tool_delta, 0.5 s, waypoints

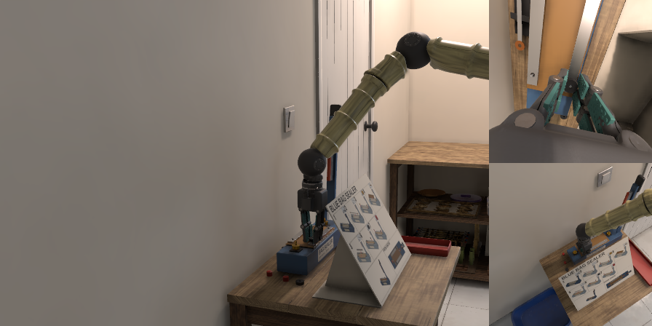R 193 590 1786, 0 100 0, 87 0 -49, 20. Base. Camera 691, -1 19 98, 100 3 0

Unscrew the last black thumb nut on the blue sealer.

R503500501500501525511 B500500500
